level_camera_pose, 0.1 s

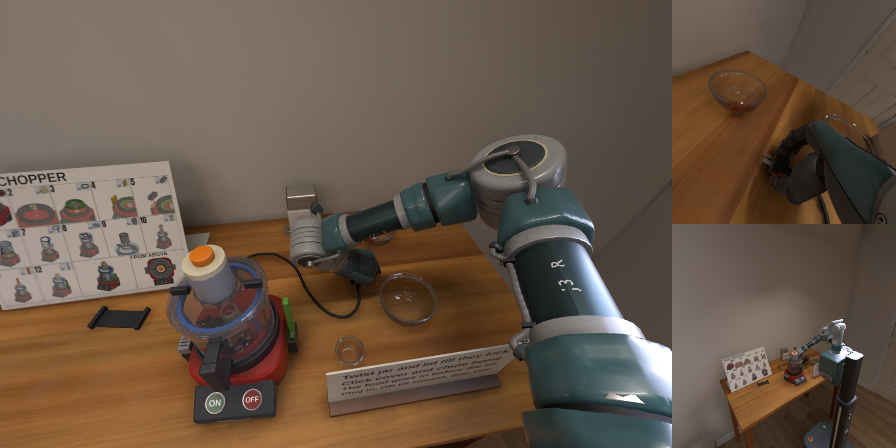R 49 527 399, -2 98 22, 99 -1 14, 26, tips 16 27 124, 24 68 125, 6 68 125, -10 42 57, -22 41 51. Base. Camera 553, 0 67 74, 100 0 0
R512632350498598522599499514026t500500500i500500500m500500500r500500500l500500500 B500500500

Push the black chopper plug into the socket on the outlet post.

R512632350498598522599499514010t505532487i498483495m499484494r499501500
